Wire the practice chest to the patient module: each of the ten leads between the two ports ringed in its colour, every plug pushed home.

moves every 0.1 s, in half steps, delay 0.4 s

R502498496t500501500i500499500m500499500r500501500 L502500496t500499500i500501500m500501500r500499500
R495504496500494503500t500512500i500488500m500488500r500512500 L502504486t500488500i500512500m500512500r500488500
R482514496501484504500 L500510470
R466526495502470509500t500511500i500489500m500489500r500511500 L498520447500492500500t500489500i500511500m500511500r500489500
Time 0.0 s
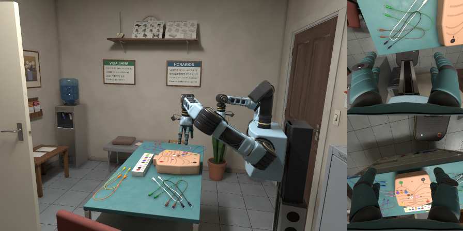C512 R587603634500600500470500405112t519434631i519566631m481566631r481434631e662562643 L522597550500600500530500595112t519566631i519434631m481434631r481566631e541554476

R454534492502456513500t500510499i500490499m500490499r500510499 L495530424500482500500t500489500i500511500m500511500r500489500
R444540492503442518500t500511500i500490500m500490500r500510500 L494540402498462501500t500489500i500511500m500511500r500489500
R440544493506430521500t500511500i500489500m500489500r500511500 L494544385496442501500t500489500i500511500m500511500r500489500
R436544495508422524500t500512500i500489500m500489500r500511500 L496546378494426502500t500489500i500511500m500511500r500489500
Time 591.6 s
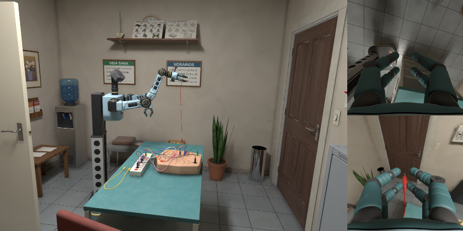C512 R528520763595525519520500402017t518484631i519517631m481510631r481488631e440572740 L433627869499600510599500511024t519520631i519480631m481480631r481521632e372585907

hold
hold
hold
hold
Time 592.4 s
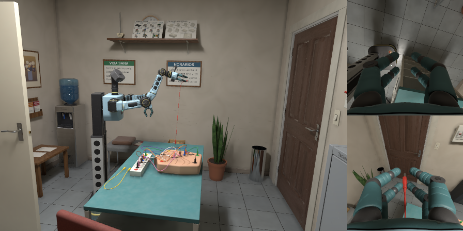C512 R528520763595525519520500402017t518484631i519517631m481510631r481488631e440572740 L433627869499600510599500511024t519520631i519480631m481480631r481521632e372585907

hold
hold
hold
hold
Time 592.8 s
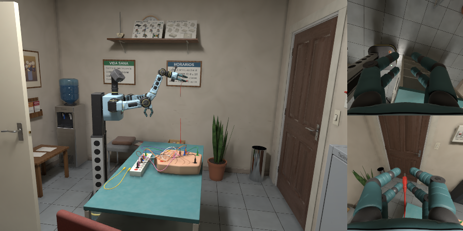C512 R528520763595525519520500402017t518484631i519517631m481510631r481488631e440572740 L433627869499600510599500511024t519520631i519480631m481480631r481521632e372585907

R492516493
R486534488
R478554474498500501500
R471564454496498501500
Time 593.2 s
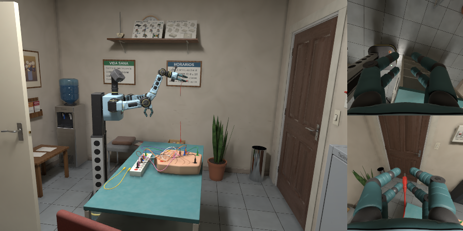C512 R528520763595525519520500402017t518484631i519517631m481510631r481488631e440572740 L433627869499600510599500511024t519520631i519480631m481480631r481521632e372585907

R459562421480494503500
R449556391462490503500
R440544370446484505500
R440536360438480507500
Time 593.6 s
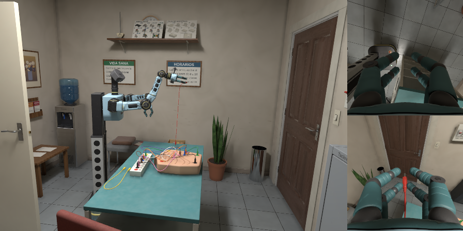C512 R527523762595525519520500402017t518484631i519517631m481510631r481488631e440579740 L433627869499600510599500511024t519520631i519480631m481480631r481521632e372585907

R441536357430474507500
R442540359428470507500
R446550361424466509500
R448558364423464507500
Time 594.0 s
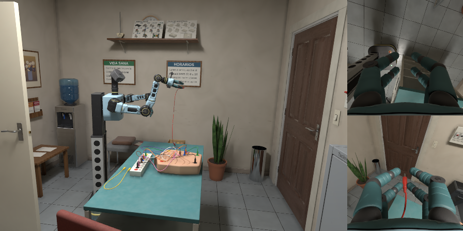C512 R518535745594530519525482405017t518484631i519517631m481510631r481488631e441591731 L433627869499600510599500511024t519520631i519480631m481480631r481521632e372585907

R452564366423462507500e459524368
R455568369423458507500e437518345
R456572371424456509500e412510331
R456574373427452509500e388502336
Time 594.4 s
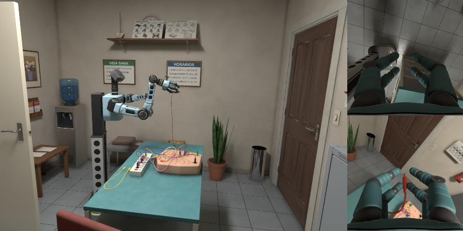C512 R508543721589541519541446427017t518484631i519516631m481510631r481488631e440594713 L433627869499600510599500511024t519520631i519480631m481480631r481521632e372585907

R458578377430450510500e374492354
R459580381432448509500e382490388
R461586384434446509500
R465588386434444509500
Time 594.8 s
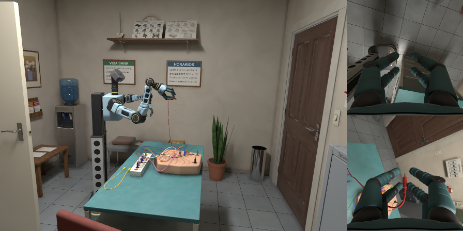C512 R501555698583553518556423471017t518484631i519516631m481510631r481488631e430598688 L433627869499600510599500511024t519520631i519480631m481480631r481521632e372585907

R468592387437442509500
R468594387440442510500
R468598387443440510500
R469602388444440509500
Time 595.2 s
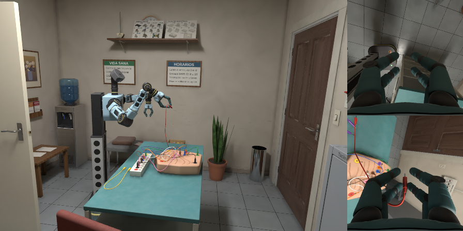C512 R493570676574565517561424524017t518484631i519517631m481510631r481488631e410598666 L433626868499600510599500511024t519520631i519480631m481480631r481521632e372586907

R474608395447438509500
R475614399450440510500
R478618404453440510500
R479620406456442511500
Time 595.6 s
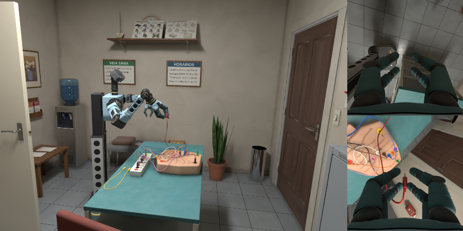C512 R489585658566574517550441564017t518484631i519516631m481510631r481488631e400599661 L433627868499600510599500511024t519520631i519480631m481480631r481521632e372586907

R482622409460444510500
R484622412464448509500
R488618427470454507500
R491610444475462506500
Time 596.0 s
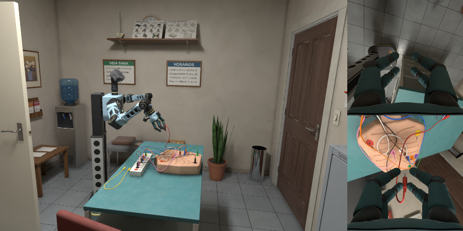C512 R484607637554583515517471594017t518484631i519517631m481510631r481488631e395600660 L433627868499600510599500511024t519520631i519480631m481480631r481521632e372586907

R493598468482474506500
R496584485488486504500
R499564496494494502500
R498546501
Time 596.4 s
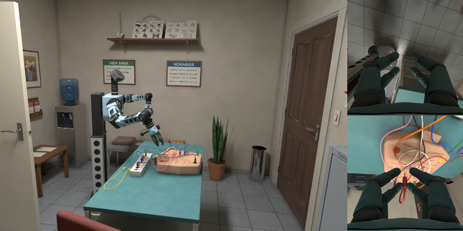C512 R481629621545588514485492599017t518484631i519516631m481510631r481488631e397598660 L433626868499600510599500511024t519520631i519480631m481480631r481521632e372586907

R500524503
hold
hold
hold
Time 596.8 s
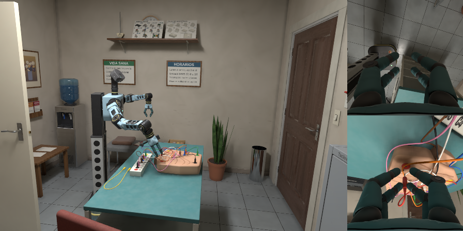C512 R480643616541590512473499596017t518484631i519517631m481510631r481488631e401599662 L433626868499600510599500511024t519520631i519480631m481480631r481521632e372586907

hold
hold
R498496504
R496496505
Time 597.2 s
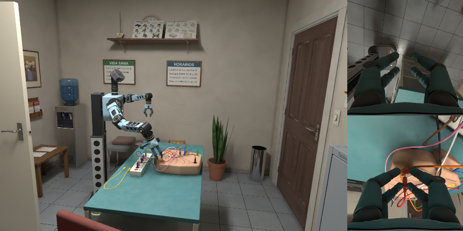C512 R480648616541590512473500596017t518484631i519517631m481510631r481488631e402600663 L433626868499599510599500511024t519520631i519480631m481480631r481521632e372586907

hold
hold
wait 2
R500502503
R501506504
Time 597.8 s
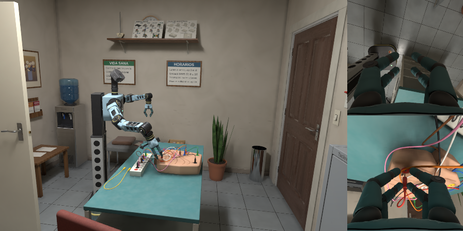C512 R480648617541590512473500596017t518484631i519517631m481510631r481488631e401601663 L433626868499599510599500511024t519520631i519480631m481480631r481521632e372586907

R502510506502500499500
R501510504
R500508503
R497506502
R497506502
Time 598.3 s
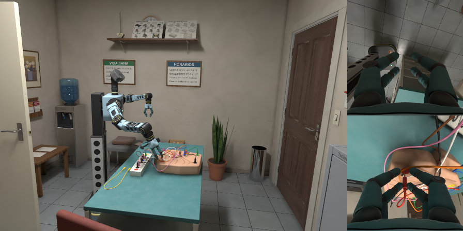C512 R480649617541590512473500596017t518484631i519517631m481510631r481488631e401601663 L433626868499599510599500511024t519520631i519480631m481480631r481521632e372586907

R497506502
R498506501
hold
hold
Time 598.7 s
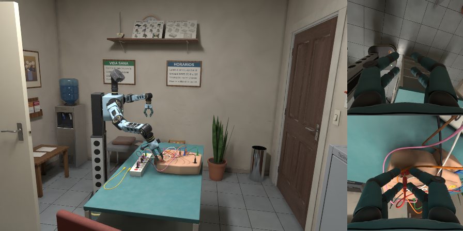C512 R481651618542590513473499596017t518484631i519517631m481510631r481488631e402602663 L433626868499599510599500511024t519520631i519480631m481480631r481521632e372586907

hold
R498502501
R498506501
R498508501
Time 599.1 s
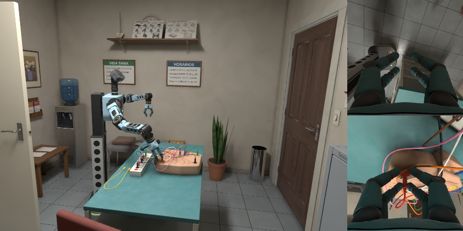C512 R481652618542590513473499596017t518484631i519517631m481510631r481488631e402602663 L433626868499600510599500511024t519520631i519480631m481480631r481521632e372586907

R498508501
R498510501
R498512501498500501500
R498514501
R498514501
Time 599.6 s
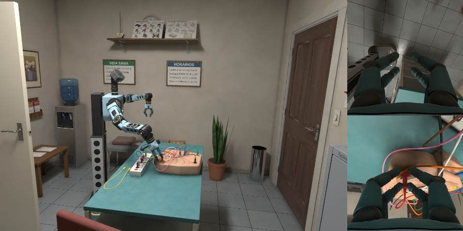C512 R481652618542590512473499596017t518484631i519517631m481510631r481488631e402602664 L433627868499600510599500511024t519520631i519480631m481480631r481521632e372586907

hold
hold
R498504501500500500500t500497500i500503500m500507500r500494500
R498500501m500512501r500489501
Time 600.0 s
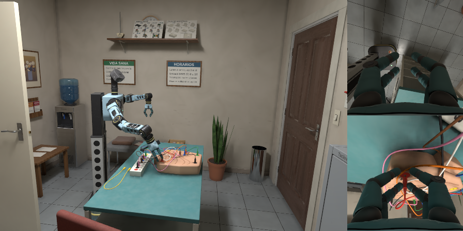C512 R481653618542590512473500596017t518484631i519516631m481510630r481489631e402602664 L433627869499600510599500511024t519520631i519480631m481480631r481521632e372586907

R498498501m500513501r500488501
R498492501498500501500i500503500m500508501r500492500
R498486504497500510500m500502500r500498500
R501480504495500516500m500498500r500502500
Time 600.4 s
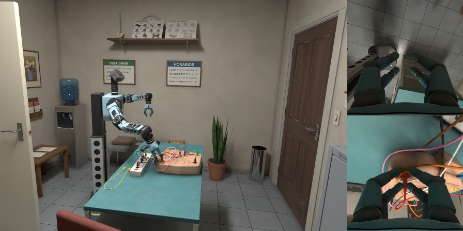C512 R481653618542590512473500596017t518483631i519517631m481511630r481488631e402603664 L433627869499600510599500511024t519520631i519480631m481480631r481521632e372586907

R502476503492500523500
R504476502494500525500
R501482502494500519500i500499500
hold
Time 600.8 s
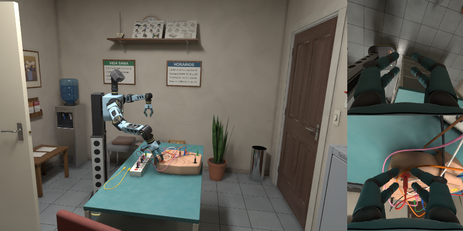C512 R481653617541591511473500596023t518481631i519520631m481522631r481478631e402602664 L433626868499599510599500511024t519520631i519480631m481480631r481521632e372586907

hold
hold
hold
Rt500503500i500497500m500493500r500507500
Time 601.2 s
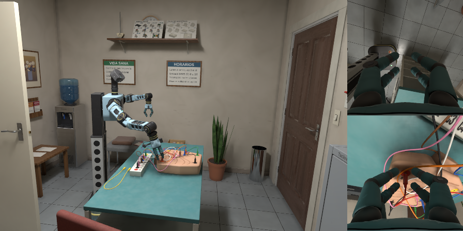C512 R482649618528596508473500596023t518481631i519520631m481520631r481480631e411596666 L433627868499599510599500511024t519520631i519480631m481480631r481521632e372586907

Rm500485497r500515497
Ri500498500m500485497r500515497
Rm500488497r500512497
Rm500491497r500509497
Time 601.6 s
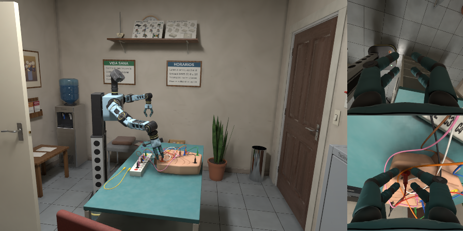C512 R481649617526596507473500596022t518481631i519519631m481520631r481480631e411595667 L433626868499599510599500511024t519520631i519480631m481480631r481521632e372586907

Rm500486494r500514494
Rm500483493r500518492
Rm500482491r500519490
Rm500481490
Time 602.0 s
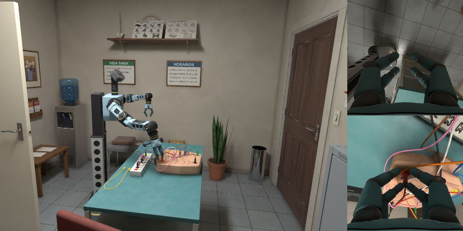C512 R481649618527596507473500596017t518484631i519517631m481509630r481491630e411596667 L433626868499599510599500511024t519520631i519480631m481480631r481521632e372586907

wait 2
R498504501
R498510501
R500516500
R499522498500500500500
R500526497
R499530496m500491496r500510496
Rm500487494r500514494
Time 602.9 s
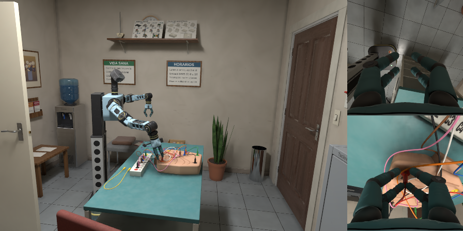C512 R482649618527596507473500596017t518484631i519517631m481508630r481492630e412595667 L433626869499600510599500511024t519520631i519480631m481480631r481521632e372586907

Rm500484493r500517492
hold
Rm500485494r500518491
R499524498
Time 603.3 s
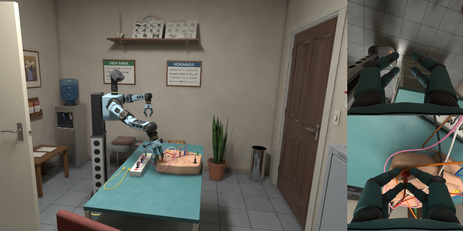C512 R482651617529596507473501596017t518484631i519517631m481508629r481491630e414593668 L432627869499600510599500511024t519520631i519480631m481480631r481521632e372586907

hold
hold
R499528498
R497532500
R497534500
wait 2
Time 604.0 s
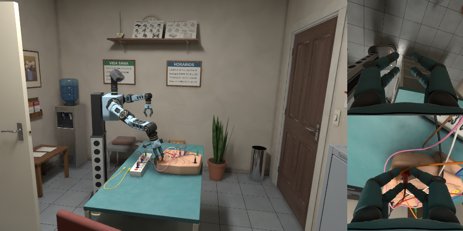C512 R482651617529595507473501596017t518484631i519517631m481509629r481492629e415593668 L432627869499600510599500511024t519520631i519480631m481480631r481521632e372586907

hold
hold
R500526500
R498528501
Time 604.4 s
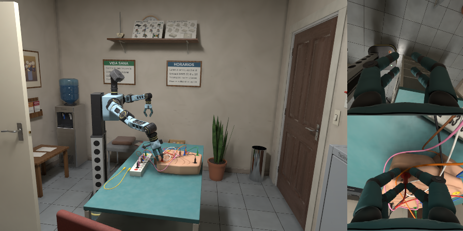C512 R481652617529595507473501596017t518484631i519517631m481509629r481492629e415594668 L432627869499600510599500511024t519520631i519480631m481480631r481521632e372586907

hold
hold
hold
hold
Rt500497500i500503500m500513502r500486502
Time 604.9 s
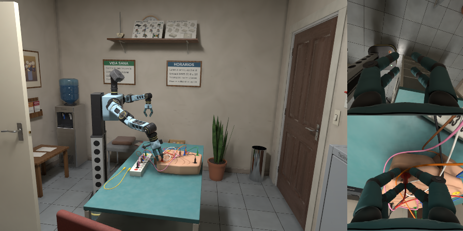C512 R481652617529595507473501596017t518484631i519517631m481509629r481492629e414594668 L432627869499600510599500511024t519520631i519480631m481480631r481521632e372586907

Rm500515502r500484502
Rm500517503r500482503
R502510499m500510502
R493490500t500497501m500501500r500499500
R484468499t501496501m500497500r500504500
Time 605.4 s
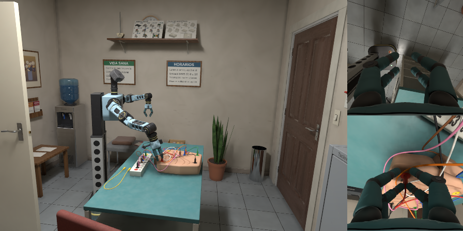C512 R481652618529595507473501596018t518483631i519517631m481509629r481491629e413595668 L432627869499600510599500511024t519520631i519480631m481480631r481521632e372586907

R476434495t500502499i500495498m500493498r500507498
R473410500502504499500t500508497i500488496m500488496r500512496
R487402537510520503500t500500501i500501500m500499500r500501500
R507410580518540507500t500497501
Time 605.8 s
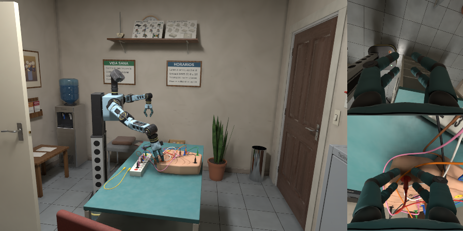C512 R481654617527596507473500596022t518482631i519520631m481524632r481475631e413596668 L433627869499600510599500511024t519520631i519480631m481480631r481521632e372586907

R521432612526560511500r500496502
R526452622530572513500
R524470622531580514500i500501501
R520482617532582516500
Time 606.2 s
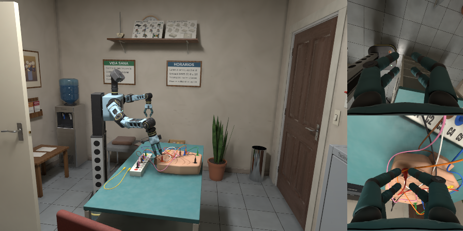C512 R478643617527596507475500597012t518485629i519514629m481516629r481484629e405597663 L433626868499599510599500511024t519520631i519480631m481480631r481521632e372586907

R516492612532582519500
R517498610530580520500e517520520
R517500607530580520500e515510514
R517504602528580521500e513506510
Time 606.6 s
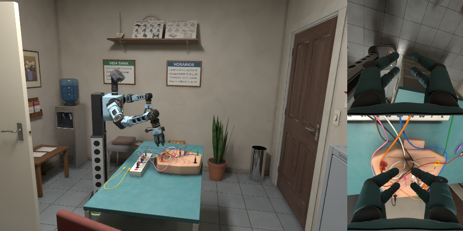C512 R483631638524596511518484597023t518480631i519520631m481520631r481481631e404601664 L433626868499599510599500511024t519520631i519480631m481480631r481521632e372586907

R517506600527582522500e517506512
R519508598525582524500e523508518
R521508602526582525500e526506521
R521508602526580525500e530512527
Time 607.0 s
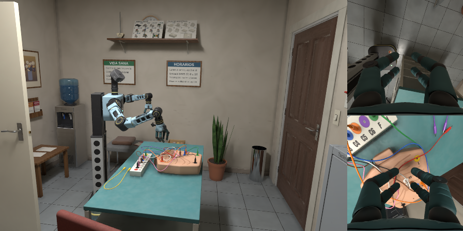C512 R486631657520597517564474572023t518480631i519520631m481520631r481481631e406605667 L433626868499599510599500511024t519520631i519480631m481480631r481521632e372585907

R520508600524576525500e532516533
R519508598521570524500e530512530
R517508592517562522500e529508528
R515508584514554519500
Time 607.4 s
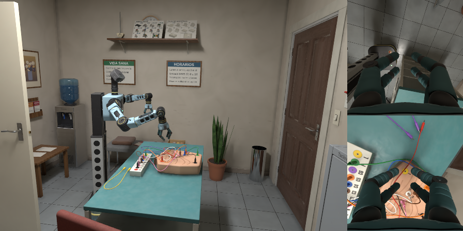C512 R489632673516596522591477534023t518480631i519520631m481520631r481481631e409606669 L433626868499599510599500511024t519520631i519480631m481480631r481521632e372586907

R511508569512542516500
R508506554508530511500
R502504533505518506500
R499502516
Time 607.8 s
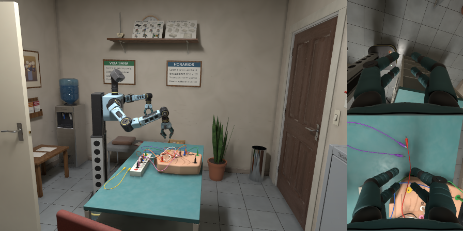C512 R493634691513595528599490487023t518480631i519520631m481520631r481481631e414608674 L433627868499599510599500511024t519520631i519480631m481480631r481521632e372585907

R498500504
hold
hold
hold
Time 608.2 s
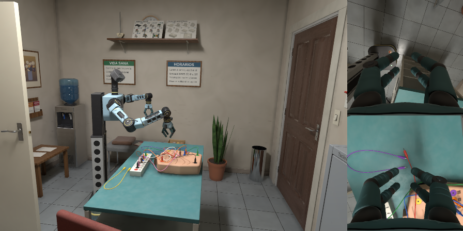C512 R495635703511594531592502462023t518480631i519520631m481520631r481481631e418610679 L433627869499600510599500511024t519520631i519480631m481480631r481521632e372585907

hold
R498500497
hold
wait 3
B499498503
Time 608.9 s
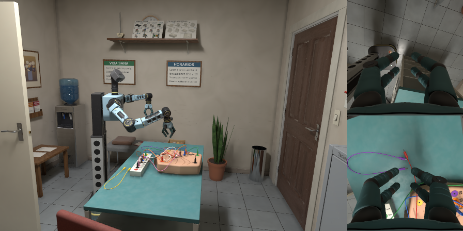C512 R495635704511594531592502461023t518480631i519520631m481520631r481481631e418610679 L433627868499600510599500511024t519520631i519480631m481480631r481521632e372585907

B494491513
B489481528
B483470543
B479462555
B476455564
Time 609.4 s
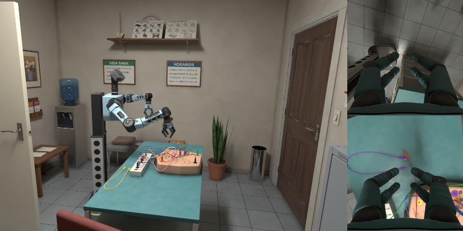C512 R495635703511594531592502461023t518480631i519520631m481520631r481481631e418610679 L433627868499600510599500511024t519520631i519480631m481480631r481521632e371585907

B474450570
B473448573
B473449574
B474451571
